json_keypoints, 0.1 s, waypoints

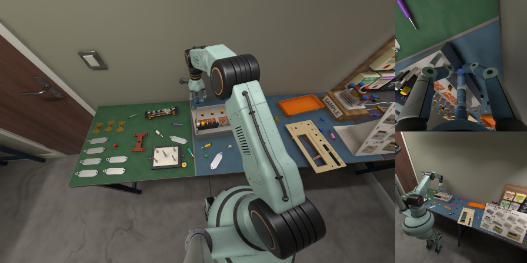R 602 154 107, -15 -6 -99, 59 -80 -4, 10, tips 0 -14 146, 10 6 145, -12 8 145. Base. Head -5 60. Camera 35 204 713, 50 -4 -87, -9 -100 0
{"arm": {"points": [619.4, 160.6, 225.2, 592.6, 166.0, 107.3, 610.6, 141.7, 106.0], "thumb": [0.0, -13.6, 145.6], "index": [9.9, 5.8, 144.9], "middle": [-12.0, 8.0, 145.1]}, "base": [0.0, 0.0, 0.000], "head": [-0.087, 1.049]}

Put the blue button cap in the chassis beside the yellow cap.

{"arm": {"points": [586.1, 156.4, 289.3, 564.2, 156.5, 170.9, 577.1, 141.3, 170.2], "thumb": [0.0, -0.9, 139.3], "index": [-4.3, -2.6, 135.8], "middle": [2.0, -3.0, 136.1]}, "base": [-0.5, 0.0, 0.000], "head": [-0.090, 1.046]}
